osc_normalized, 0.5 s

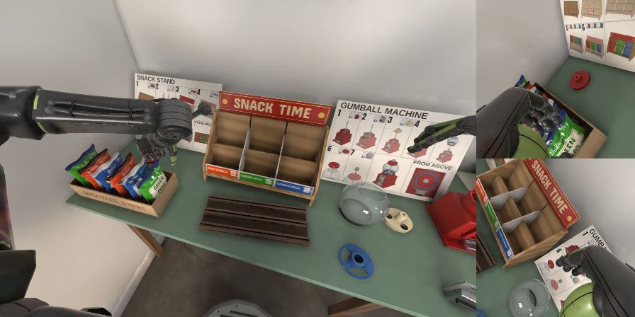R 378 -323 337, 0 2 -100, 89 46 0, 96, tips 15 -12 123, 21 106 124, 4 106 125, -13 107 122, -28 104 102. L 452 284 194, 1 9 -100, -48 -87 -8, 37, tips 15 -20 124, 21 -73 126, 4 -73 126, -13 -73 121, -27 -75 109. Base. Head 9 45. Camera 103 11 582, 70 11 -71, 16 -99 0

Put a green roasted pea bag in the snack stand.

[0.000, 0.004, 0.001, 0.000, 0.000, 0.000, -1.00, 0.000, 0.000, 0.000, 0.000, 0.000, 0.000, 0.000, 0.000, 0.000, 0.000, 0.000, 0.000, 0.000, 0.000, 0.000, -0.093, 0.350, -0.052, 0.051, -0.058, 0.489, 0.22, 0.000, 0.000, 0.000, 0.000, 0.000, 0.000, 0.000, 0.000, 0.000, 0.000, 0.000, 0.000, 0.000, 0.000, 0.000, 0.000, 0.000, 0.000, 0.000, 0.000]
